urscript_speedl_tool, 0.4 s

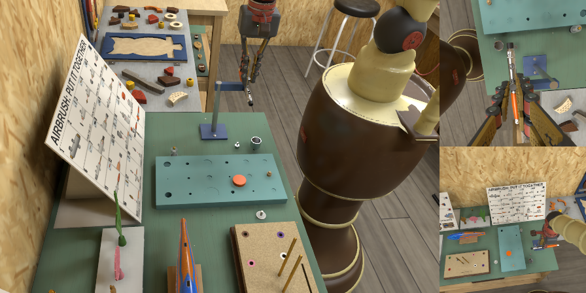R 127 499 819, 0 100 0, -100 0 -8, 10. Base. Camera 713, 7 68 73, 100 -10 0

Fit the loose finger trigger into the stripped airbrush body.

speedl(in_tool([0.000, 0.000, 0.012, 0.00, 0.00, 0.00]), a=5)
rq_move(242)
set_base([0.000, 0.000, 0.000])
